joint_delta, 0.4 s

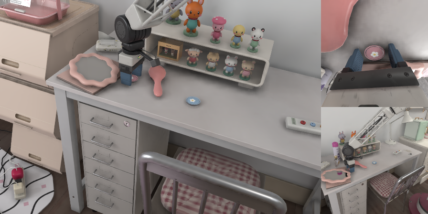R joints -13 36 20 78 0 46 -27, 984 214 14, -1 0 -100, -64 77 0, 66. Camera 75 593 618, 70 -39 -60, -43 -90 8

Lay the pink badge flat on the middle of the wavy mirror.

R500499501501501497496472
